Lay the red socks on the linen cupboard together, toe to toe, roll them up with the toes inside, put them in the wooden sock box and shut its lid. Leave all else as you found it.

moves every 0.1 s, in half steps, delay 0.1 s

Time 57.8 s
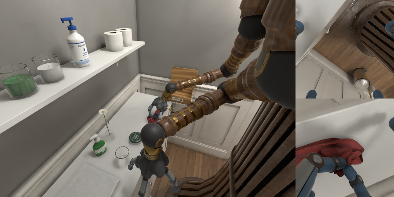C535 R510696462454588491413453484000t500490675i616500677m500509674r384500677e641603478 L504665329500600500543500590196t500610679i610500679m500390679r390500679e592587382

hold
R501498497501500494500t500503498i502500499m500495497r498500499
R501496497503500489500t500493501i513500493m500506501r487500493
R498494497503500486500t500480503i523500487m500521504r480500489
R498494497503500486500t500476504i528500482m500527505r479500487
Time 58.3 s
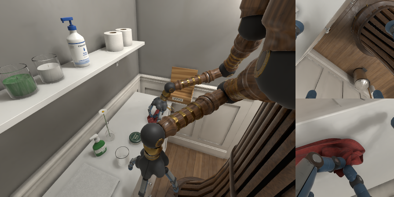C535 R510695462459591492411458483004t500487675i622500674m500510673r377500674e639603478 L504665329500600500543500590196t500610679i610500679m500390679r390500679e592587382

R498496497503500486500i519500487r484500489
R501496497503500486500t500491501i510500492r493500494
R501496497503500486500r495500496
R499496498503500486500r495500496
R498498497503500486500
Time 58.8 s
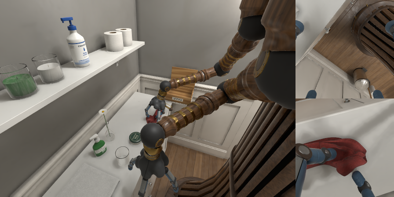C535 R510695462471596495406470482052t500464679i646500658m500536678r360500663e631602482 L504665329500600500543500590196t500610679i610500679m500390679r390500679e592587382

R498494497502500485500r495500496
R498476497505500481500r496500496
R494458499506500475500
R488452496505500471500
R482456494506500468500
